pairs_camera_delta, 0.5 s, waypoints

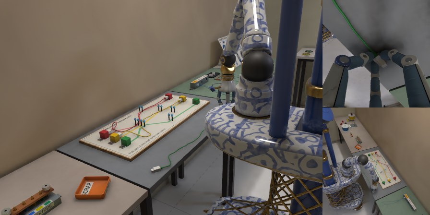R 342 -4 1396, 7 92 37, 13 -38 92, 13, tips 0 -13 145, 15 9 146, -13 4 145. Base. Camera 547, -6 -93 -37

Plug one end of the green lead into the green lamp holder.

position x=-25 y=-49 z=-17 rotation rx=+4.2 ry=-0.4 rz=+1.8 grip=-13 thumb thumb_x=+0 thumb_y=+6 thumb_z=-3 index index_x=-14 index_y=-8 index_z=-6 middle middle_x=+11 middle_y=-3 middle_z=-5 | base forward=+0 left=+0 turn_left=+0.0
